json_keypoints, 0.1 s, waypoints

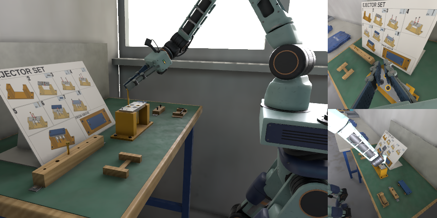R 581 32 188, 50 65 -58, 79 -61 0, 11. Base. Camera 140 865 346, 33 -91 -26, -94 -34 2
{"arm": {"points": [521.0, -45.3, 257.3, 568.8, 41.6, 188.1, 593.0, 22.9, 188.2]}, "base": [0.0, 0.0, 0.000]}

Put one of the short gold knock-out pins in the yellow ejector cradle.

{"arm": {"points": [520.8, -44.0, 245.6, 572.8, 39.8, 176.5, 588.6, 27.6, 176.5]}, "base": [0.0, -0.3, 0.000]}
